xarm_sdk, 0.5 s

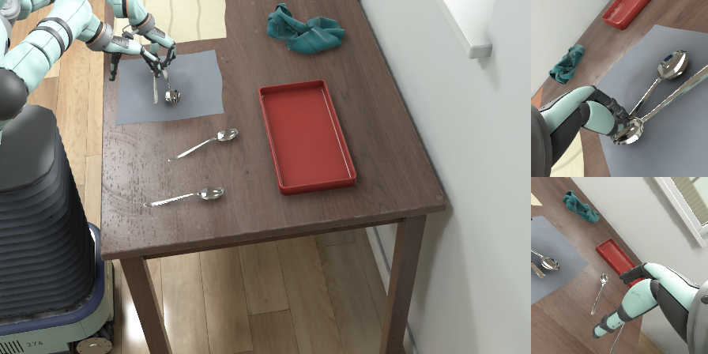R 464 -114 229, 0 0 -100, 100 0 0, 81, tips 13 -10 103, 18 89 104, 3 90 105. L 516 174 32, -21 -4 -98, -98 1 21, 0, tips 12 -35 103, 18 -43 105, 3 -46 105. Base. Camera 581 -1406 1192, 9 68 -72, 98 -17 -5
right.set_servo_cartesian([463.7, -113.6, 228.6, -179.8, 0.0, 89.9])
right.set_gripper_position(850)
right.move_thumb(12.6, -10.3, 103.3)
right.move_index(17.8, 89.0, 104.3)
right.move_middle(3.4, 89.6, 105.3)
left.set_servo_cartesian([515.7, 173.8, 31.9, 168.0, -2.1, -90.0])
left.set_gripper_position(0)
left.move_thumb(11.8, -34.9, 103.5)
left.move_index(18.5, -42.5, 104.8)
left.move_middle(2.8, -45.5, 104.6)
base.move(0.0, 0.0, 0.0)

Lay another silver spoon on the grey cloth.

left.set_servo_cartesian([515.7, 173.7, 21.4, 168.1, -2.1, -90.1])
left.move_thumb(15.6, -52.9, 95.4)
left.move_index(16.0, -27.9, 97.3)
left.move_middle(3.4, -39.7, 101.7)
base.move(0.1, 0.2, 0.0)
